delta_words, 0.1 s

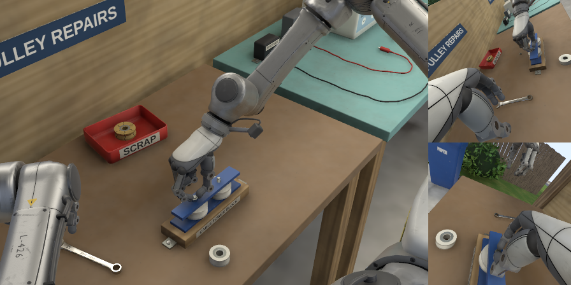R -35 786 821, 2 99 -14, -86 -5 -50, 0, tips 18 40 122, 19 63 123, 7 49 68, -11 46 60. L -250 682 609, 0 100 0, -8 0 -100, 43, tips 14 -21 134, 26 -80 135, 7 -81 135, -11 -43 71. Base. Camera 861, 0 61 79, 100 -1 0

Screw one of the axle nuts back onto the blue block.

R down 1 near 2 cw 28t500507498i501494497m500499501r500499501 L left 1 open 1t500500500i500500500m500500500r500500500 B500500500
